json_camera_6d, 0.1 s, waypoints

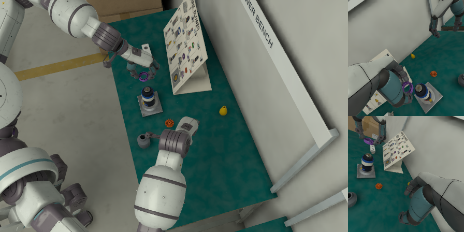R 44 90 1239, 3 47 88, 47 -79 40, 57, tips 21 19 153, 30 96 154, 6 96 155. L -131 -175 1353, 1 46 89, -100 4 -1, 37, tips 21 -29 153, 30 -86 155, 6 -86 154. Base. Camera 1340, -2 -46 -89
{"right": {"position": [0.044, 0.090, 1.239], "rotation": [-0.881, -0.407, 0.239, 0.472, -0.786, 0.400], "gripper": 0.057, "thumb": [0.021, 0.019, 0.153], "index": [0.030, 0.096, 0.154], "middle": [0.006, 0.096, 0.155]}, "left": {"position": [-0.131, -0.175, 1.353], "rotation": [0.045, 0.888, -0.458, -0.999, 0.044, -0.013], "gripper": 0.037, "thumb": [0.021, -0.029, 0.153], "index": [0.030, -0.086, 0.155], "middle": [0.006, -0.086, 0.154]}, "base": [0.000, 0.000, 0.000]}

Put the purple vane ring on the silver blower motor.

{"right": {"position": [0.043, 0.089, 1.239], "rotation": [-0.881, -0.408, 0.239, 0.472, -0.786, 0.399], "gripper": 0.057, "thumb": [0.021, 0.019, 0.153], "index": [0.030, 0.097, 0.154], "middle": [0.006, 0.097, 0.154]}, "left": {"position": [-0.117, -0.141, 1.369], "rotation": [0.058, 0.885, -0.462, -0.998, 0.055, -0.019], "gripper": 0.022, "thumb": [0.022, -0.039, 0.151], "index": [0.030, -0.079, 0.153], "middle": [0.005, -0.082, 0.153]}, "base": [0.000, 0.000, 0.000]}
